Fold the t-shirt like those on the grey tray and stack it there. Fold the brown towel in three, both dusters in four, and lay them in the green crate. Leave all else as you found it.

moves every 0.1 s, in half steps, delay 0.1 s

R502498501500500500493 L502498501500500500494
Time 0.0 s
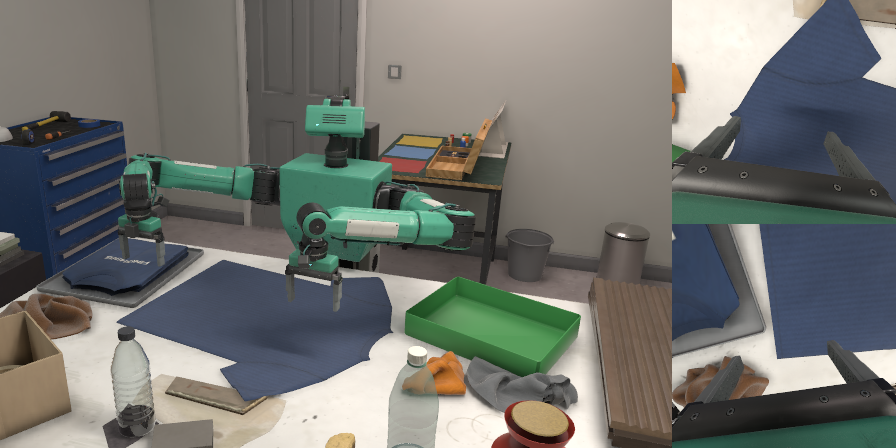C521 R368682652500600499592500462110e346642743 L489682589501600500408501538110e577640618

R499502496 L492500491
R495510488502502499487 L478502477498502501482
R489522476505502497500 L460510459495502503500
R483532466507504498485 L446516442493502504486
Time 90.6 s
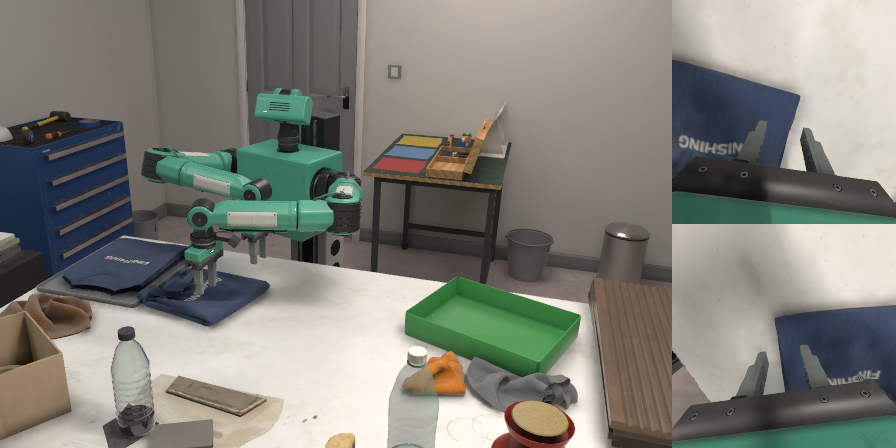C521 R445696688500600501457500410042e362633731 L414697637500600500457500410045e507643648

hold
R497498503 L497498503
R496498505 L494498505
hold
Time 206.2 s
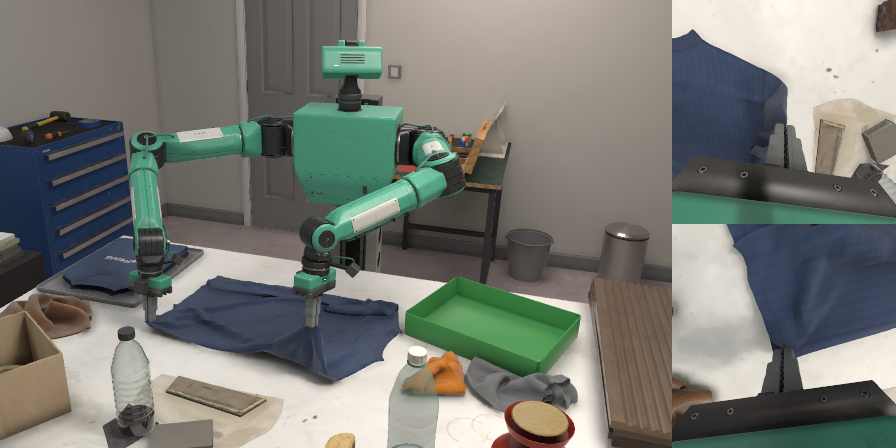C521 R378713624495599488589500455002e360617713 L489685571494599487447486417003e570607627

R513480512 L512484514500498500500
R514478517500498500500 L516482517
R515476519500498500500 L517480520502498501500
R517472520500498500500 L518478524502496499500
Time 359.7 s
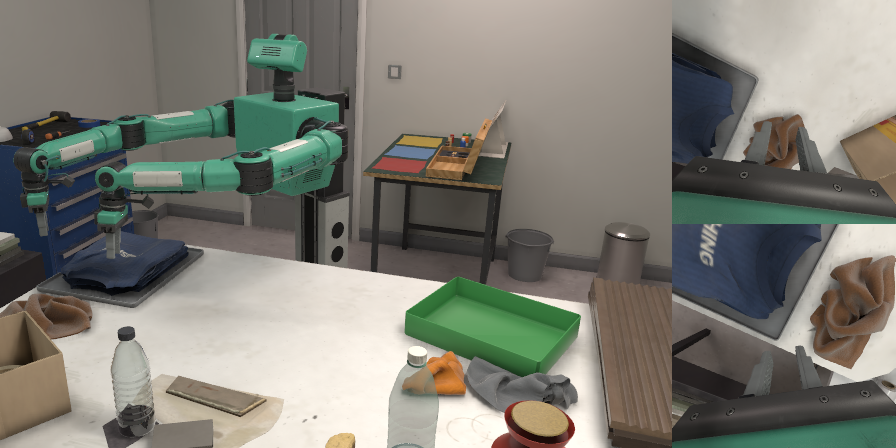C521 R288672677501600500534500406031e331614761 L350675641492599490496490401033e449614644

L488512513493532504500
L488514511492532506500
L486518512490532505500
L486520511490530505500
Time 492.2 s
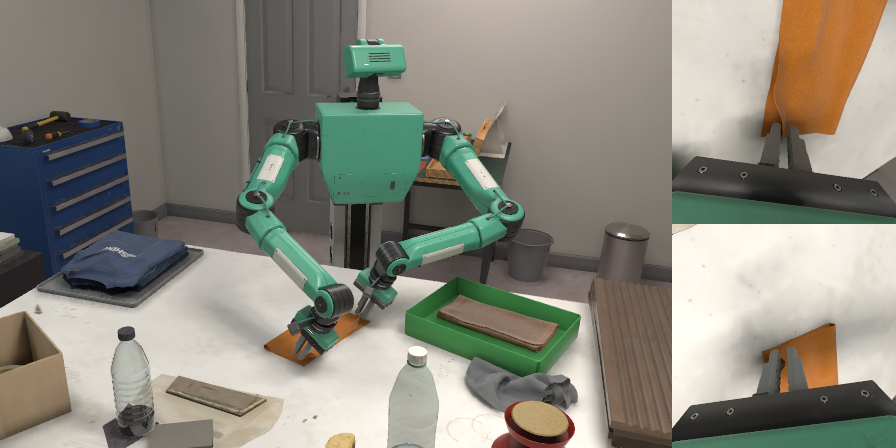C521 R481716587461587531430450551017e449640642 L521716640466590526427457554020e622652668

R504494501500500500507 L504496499500500500504
R506492500 L504494499
R507490498 L504492499
R507484498 L507484498
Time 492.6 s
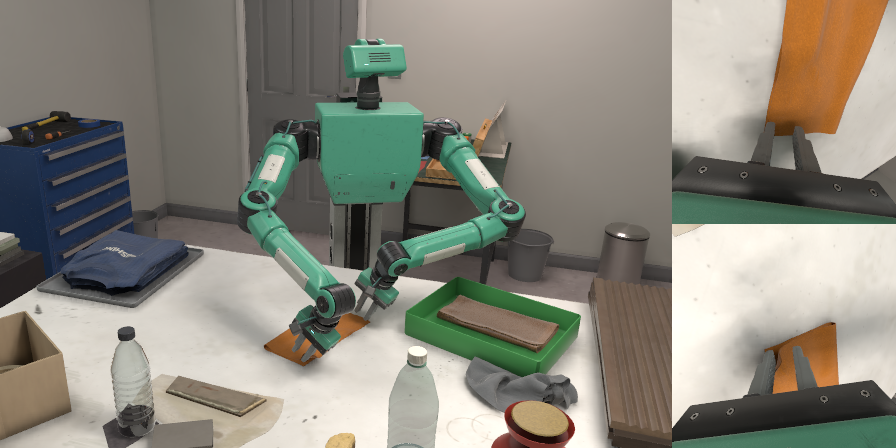C521 R482714587461586531430450551024e450639642 L522715639466590526427457554024e622651668

R507478496 L509478497500498500500
R507476496497498495500 L508476500501490496500
R503478497495494490503 L505474504501482490503
R499476496493492488500 L503472505502478488500
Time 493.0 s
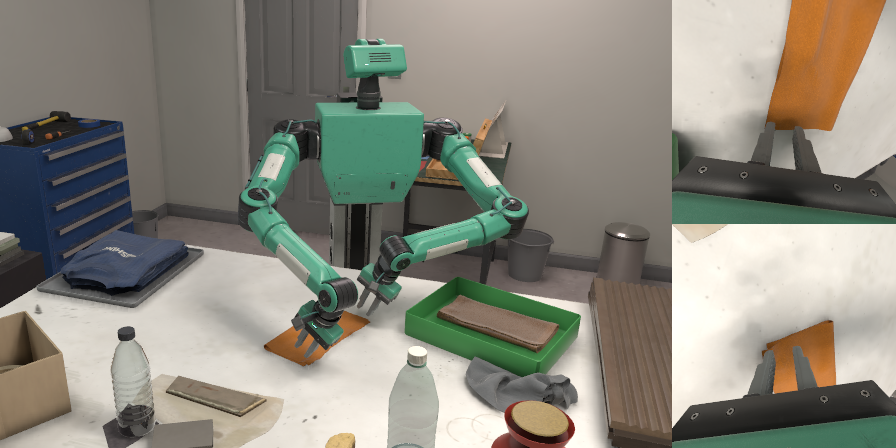C521 R484710585463588529427453551026e448637642 L524711639468592524422460548024e624648667

R502474494493492488500 L502472507502474486504
R502474494495494488500 L504474507502472486500
R502474494496494486500 L502478507502474486500
R501474496494492486500 L502482507502474486500
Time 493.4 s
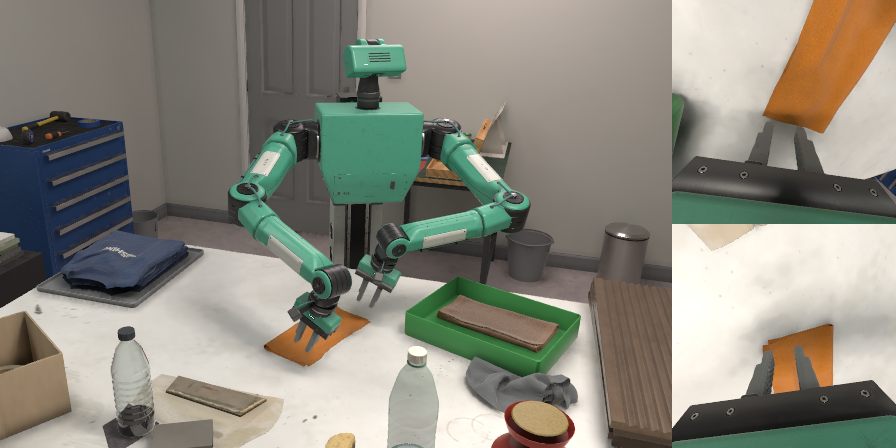C521 R484705583471593523420463548027e442634642 L524705640473594519410468530028e624643665

R499476496494490486500 L502488507502472486503
R497474495495488488500 L502494507501470490500
R497474495497486491500 L500498506500468492500
R499476496497484491500 L500498508500466494500
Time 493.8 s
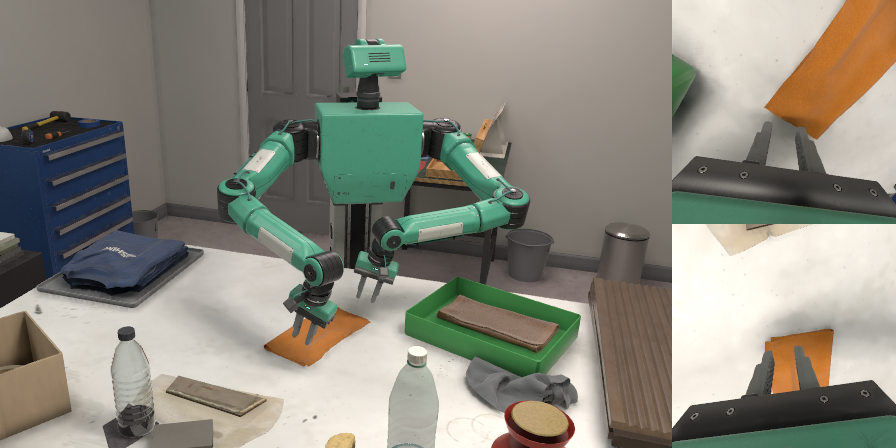C521 R483700582478596517413473542027e436631644 L524704641477596515403476508031e624641664

R497476497497484491503 L499498510498466493503
R495476496497484491500 L497500511498466493500
R495476496497484491500 L492500512498468493500
R495476496496484493500 L493500510498468493500
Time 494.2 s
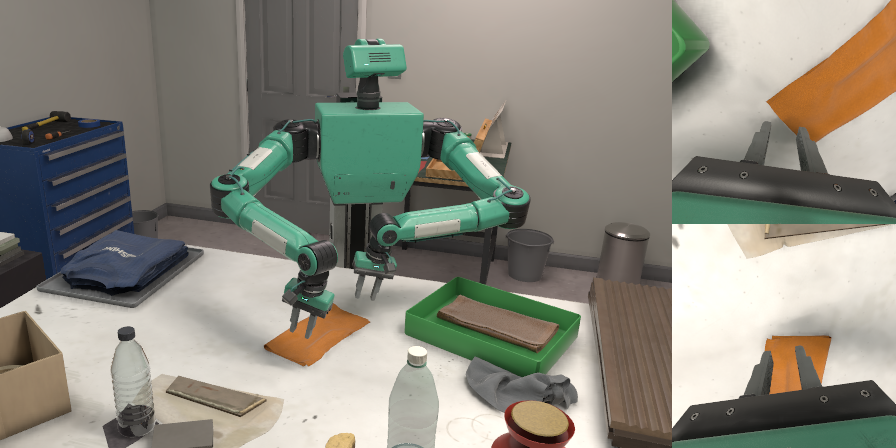C521 R482694580483598511406481529030e431629645 L523704643480598507404482480034e623641664

R495476496496484493500 L491500510498466493503
R495476496497484491500 L490500512498466493500
R495478496497484491500e486486504 L488502513498466493500
R492478498497484491500 L485502514498466493500
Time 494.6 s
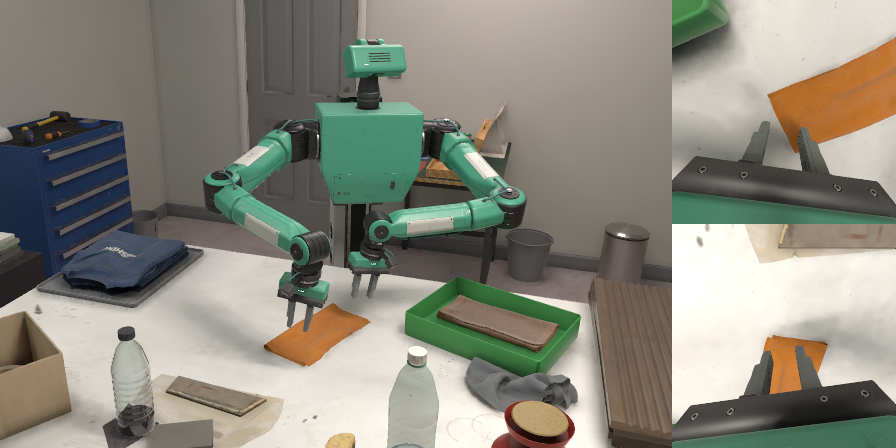C521 R481690579488599507403487519030e426626646 L520705645484599501410486459037e620641663

R490478497497484491500 L485502514500466494500
R492478498497484491500 L485504514500468494500
R492478498496484493500 L485504514497468495504
R492480498496486493500 L485504514497470495500
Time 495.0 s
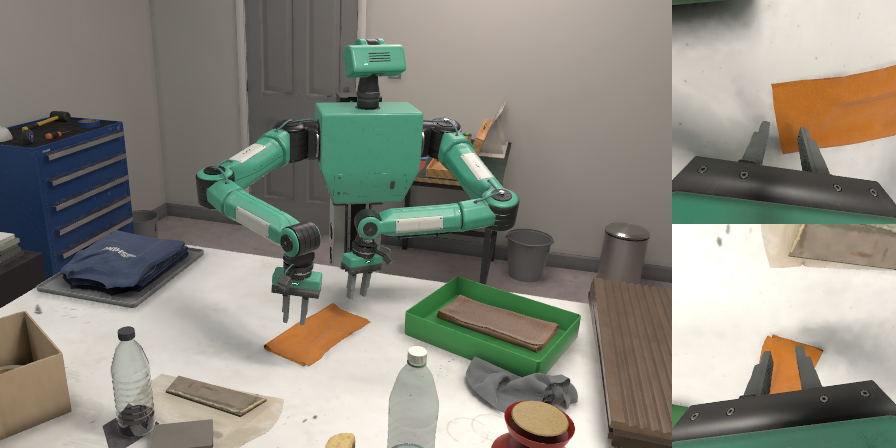C521 R478686578494600503400494507030e422624648 L517706648489599497423490437038e615642662

R492482498496486493500 L486504512498472493500
R494484500498488493500 L486504511499476496500
R496486501497490495500 L488504511499480496500
R496490501499494496500 L493504508499484498500
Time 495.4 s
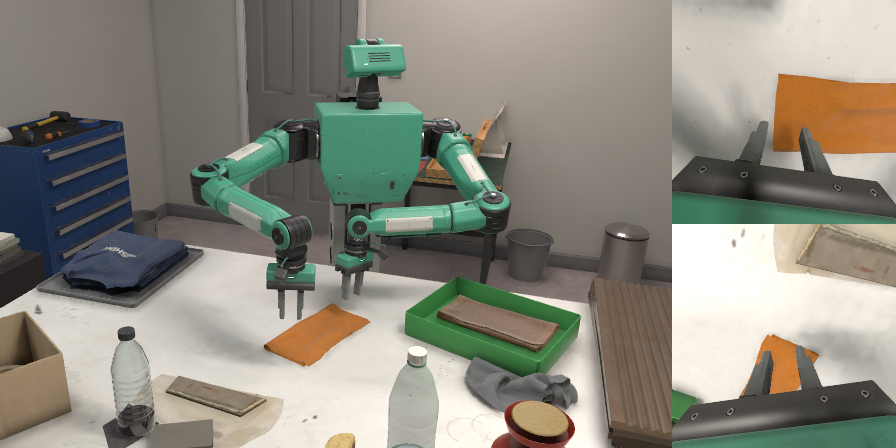C521 R477682577499600500400499497030e418623650 L513707650495600494437492423041e609644661

R498492501499496498500 L496502507499490498500
hold
R501496502500498500500 L501498502500498500500
L501498502
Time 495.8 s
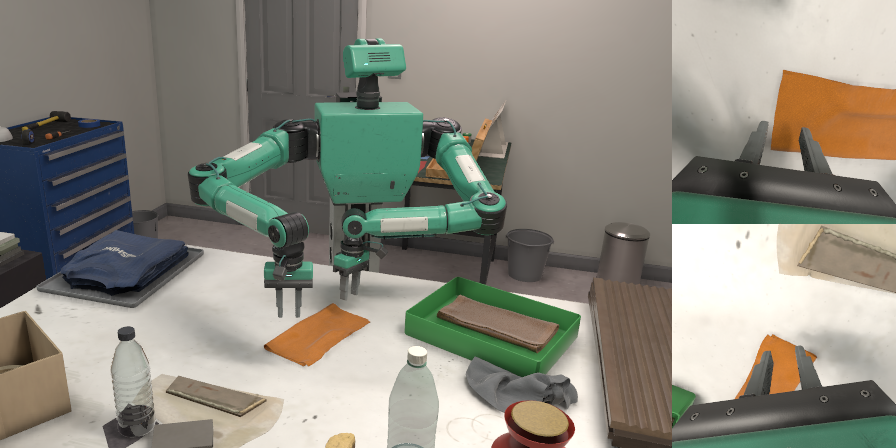C521 R476682577500600500400500495030e417623650 L513707650496600494439492421041e608644661

hold
L501502502
L500520500
L498540499
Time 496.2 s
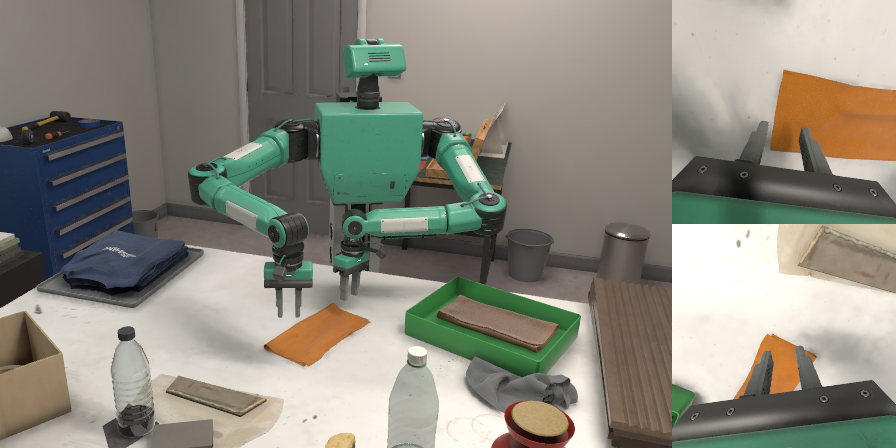C521 R476682577500600500400500495030e417623650 L513709650496600494439492421041e607645661

L498548499
L499544498500500500500
L500528500
hold
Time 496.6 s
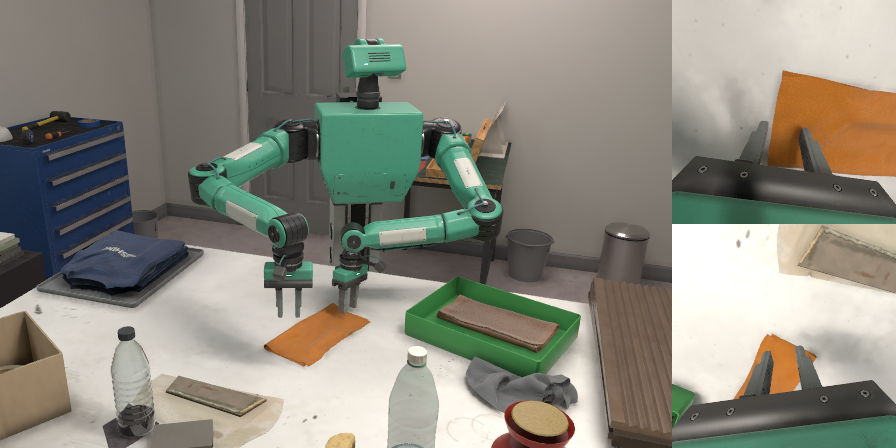C521 R476682577500600501400500495030e417623650 L512719650496600494439493421041e606650662

L501498502500500500500
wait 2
L502500501
L502504501
L501506502
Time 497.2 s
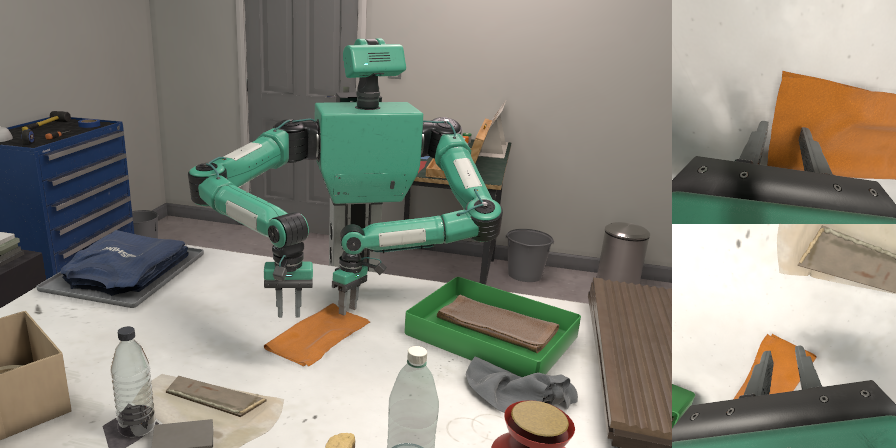C521 R476682577500600500400500495030e417623650 L512719649496600494439493421041e606650662

L499504502
L500504500
L502506501
L501506502
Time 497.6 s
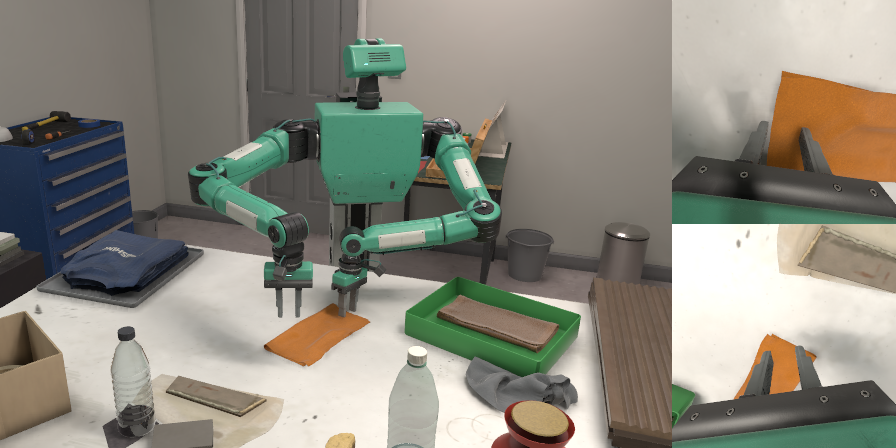C521 R476682577500600500400500495030e417623650 L512721649496600494439493421041e605651663

L501504502500500500494
L500502500
L499500498500500500492
L497498497
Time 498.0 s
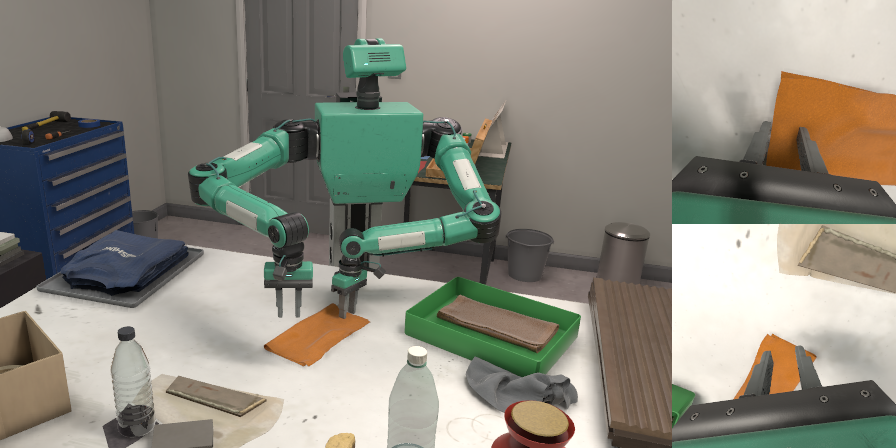C521 R476682577500600500400500495030e417623650 L512722649496600494439493421028e605651663

L497498497500500500492
L499500498
L499502498500500500493
L497504497
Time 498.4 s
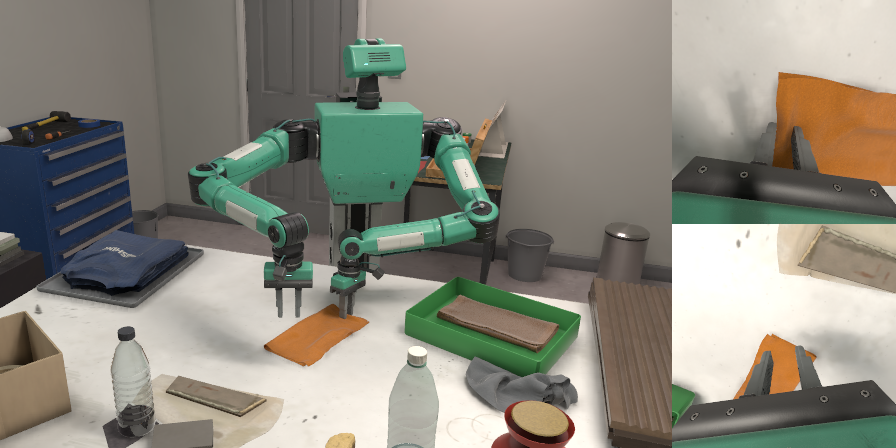C521 R476682577500600500400500495030e417623650 L511722648496600495439493421014e604651663

L497506497500500500495
L497504497
L497504495499500502495
L497504495
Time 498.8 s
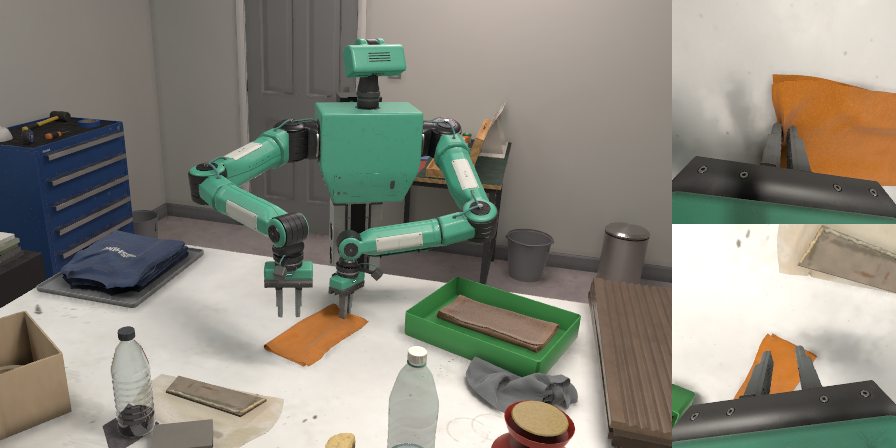C521 R476682577500600500400500495030e417623650 L510722646496600495439493421003e603651662

L499504498498500499500
hold
hold
L502504501
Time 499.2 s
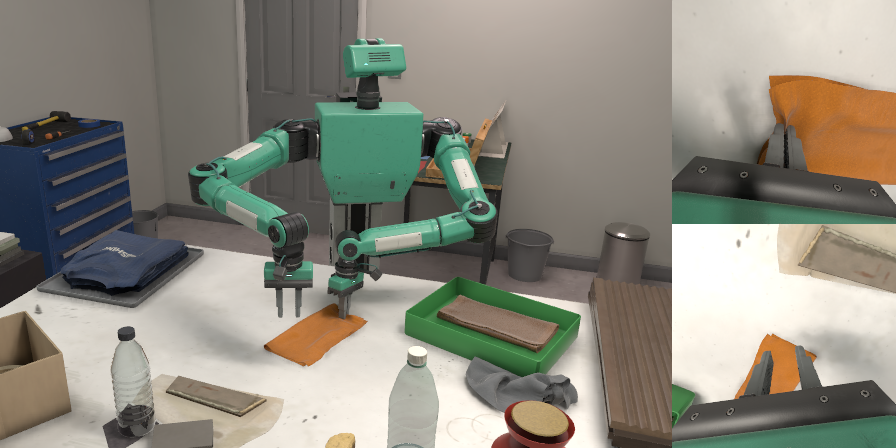C521 R476682577500600500400500495030e417623650 L509722646496600494439493421003e602651662

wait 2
L501488498502500499500
L501470496
L499460498503500497500
L498460499503500497500
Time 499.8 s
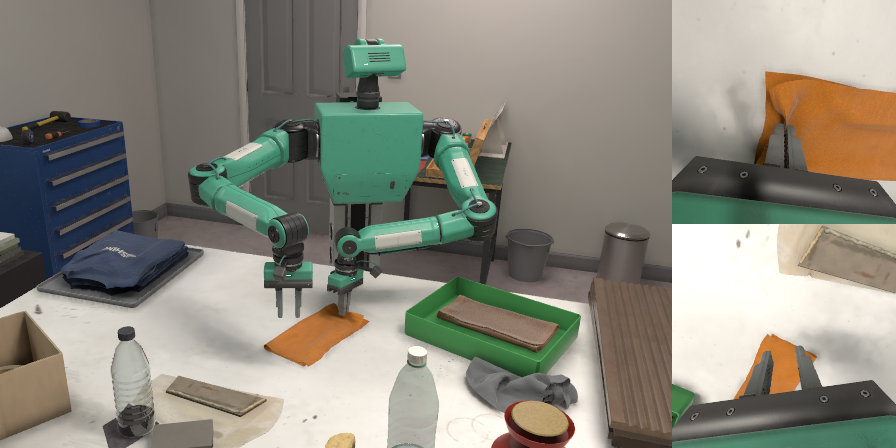C521 R476682577500600501400500495030e417623650 L509717645497600496439495421003e601648661

L500474500
hold
hold
hold
hold
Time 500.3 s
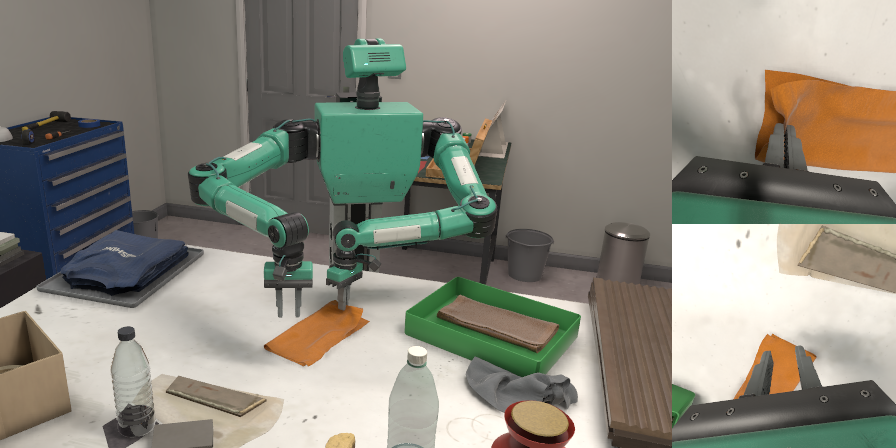C521 R476682577500600500400500495030e417623650 L509714645498600497439496421003e601647660

L495476494502500499500
L491456487
L490448484503500497500
L491454487503500497500
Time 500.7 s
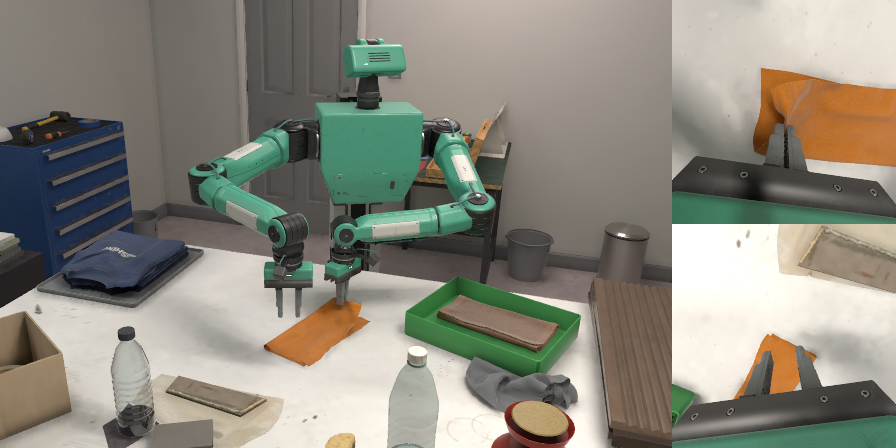C521 R476682577500600500400500495030e417623650 L507707642500600499439499421003e599642659

L494470492502500499500
L500490500
hold
hold
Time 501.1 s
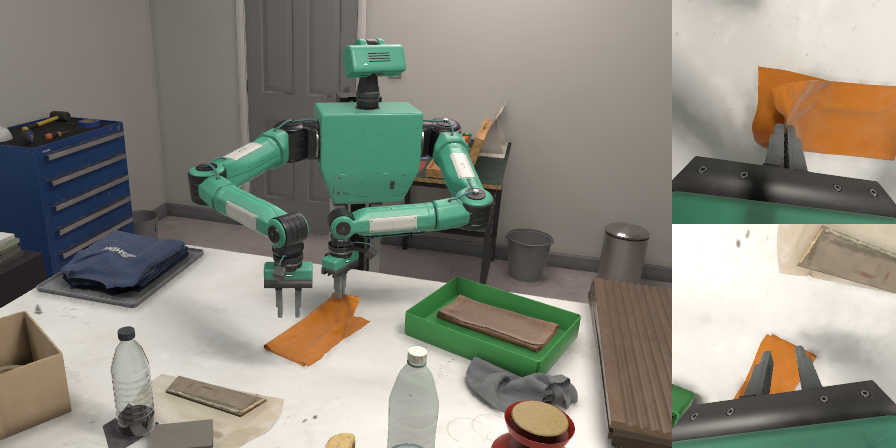C521 R476682577500600501400500495030e417623650 L506703641500600500439500421003e597640658

hold
hold
L504510507
L509524513
L512534516
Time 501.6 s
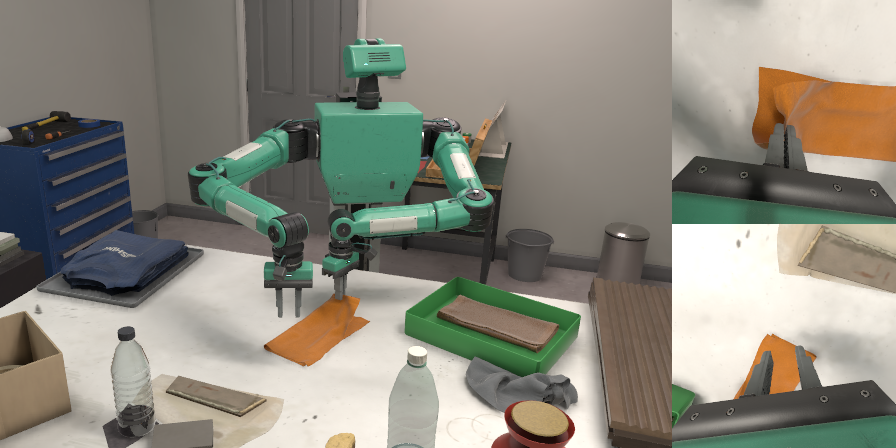C521 R476682577500600500400500495030e417623650 L507706642500600500439500421003e598642659

L514540517
L514542517
L514540517
L511534514
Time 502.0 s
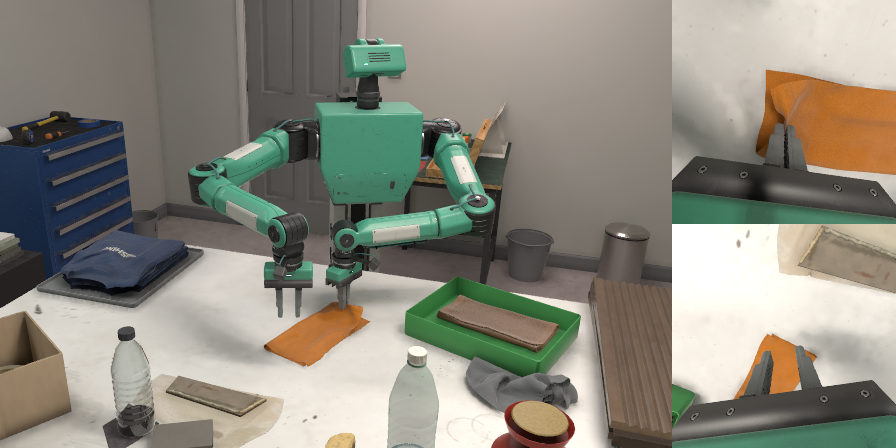C521 R476682577500600500400500495030e417623650 L510716646500600500439500421003e600647660

L507526511500500500510
L506516508500500500509
L505504506500500500523
L505496506
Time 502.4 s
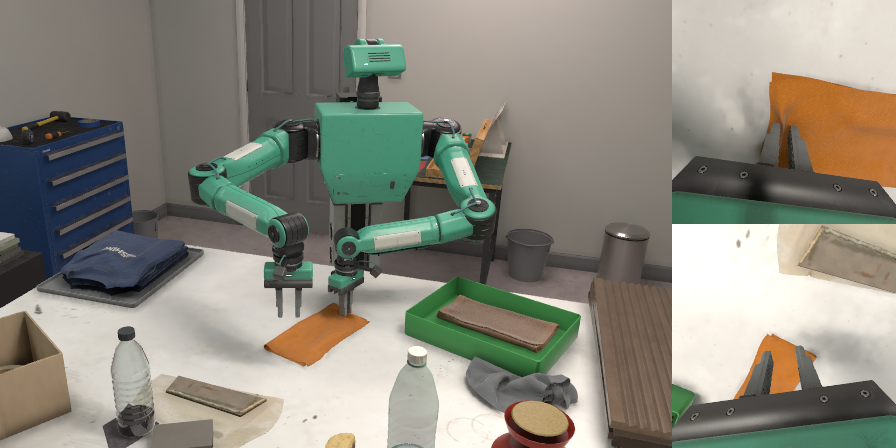C521 R476682577500600500400500495030e417623650 L511719647500600500439500421026e601649661

L505494506500500500521
L505494506
hold
L503496503
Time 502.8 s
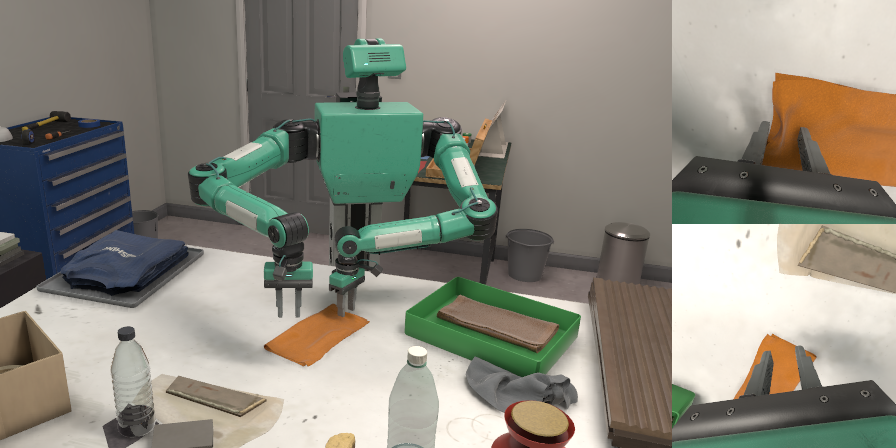C521 R476682577500600500400500495030e417623650 L511719647500600500439500421038e602648661

hold
hold
hold
L494498498498500501503
L490498493497500503500
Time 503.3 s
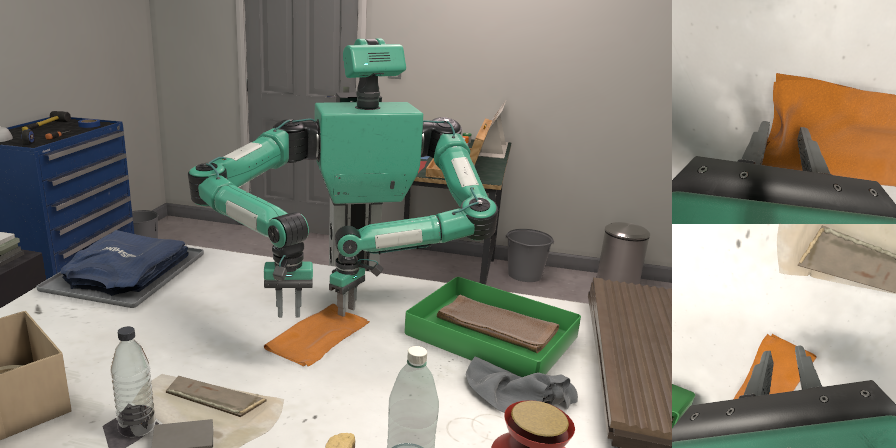C521 R476682577500600500400500495030e417623650 L511718647500600500439500421038e602648661

L488500492
L491500495
L496500499
hold
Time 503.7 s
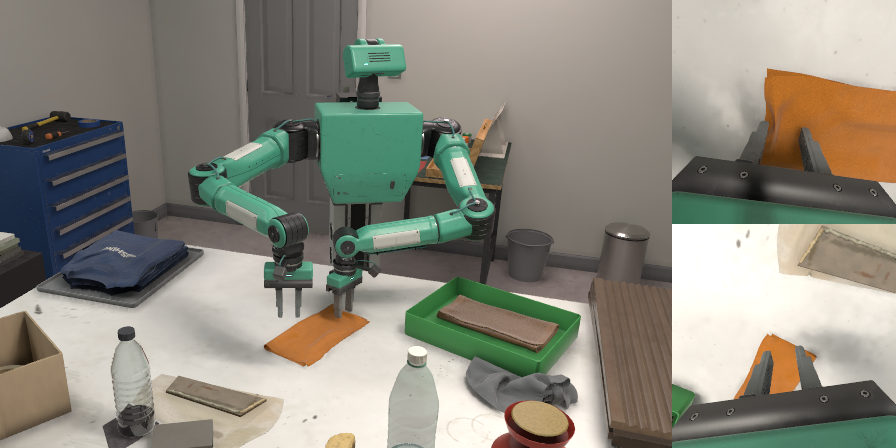C521 R476682577500600500400500495030e417623650 L509719646499600499439499421041e600648661

hold
hold
L502500501
L500504500
L499506502
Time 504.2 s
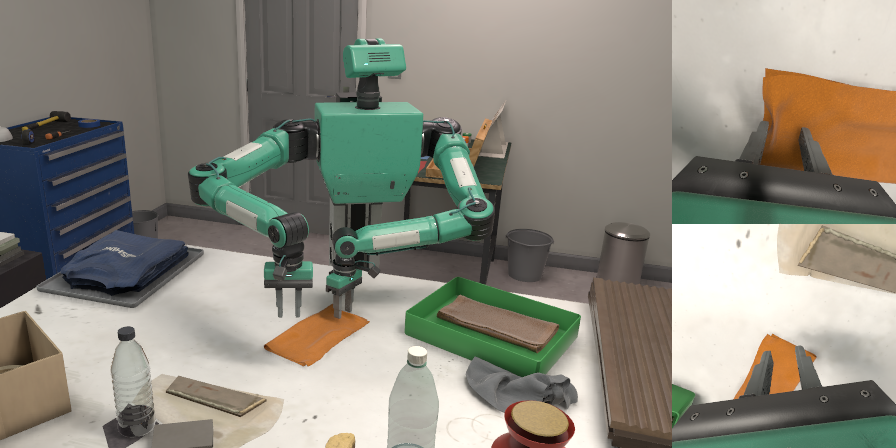C521 R476682577500600500400500495030e417623650 L509719645499600499439499421041e600649661

L501506502
L503506503
L501506502
L502506501
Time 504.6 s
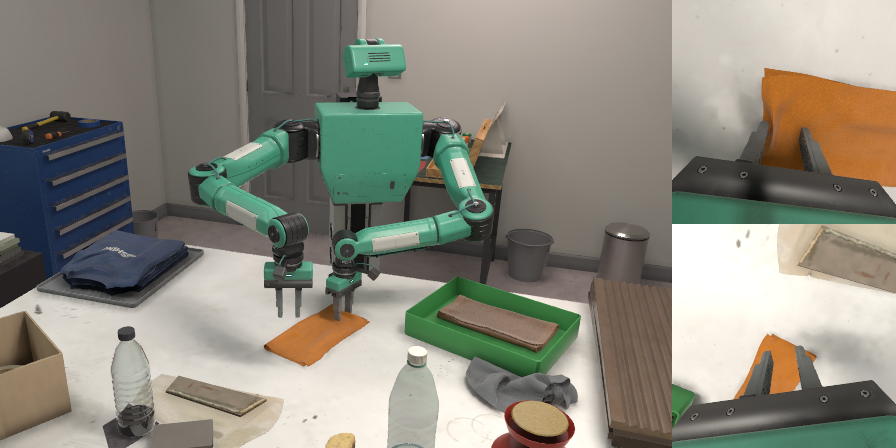C521 R476682577500600500400500495030e417623650 L509721645499600499439499421041e600650661

L502508501
L501508502498500499497
L501506502
L500508500500500500494
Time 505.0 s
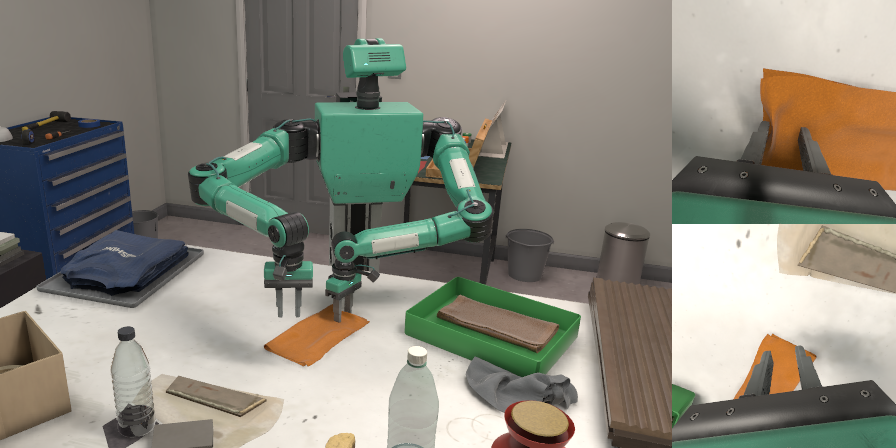C521 R476682577500600500400500495030e417623650 L509722645499600498439498421038e599650662

L499508498
L499508498499500502493
L497506495
L497506495498500499493
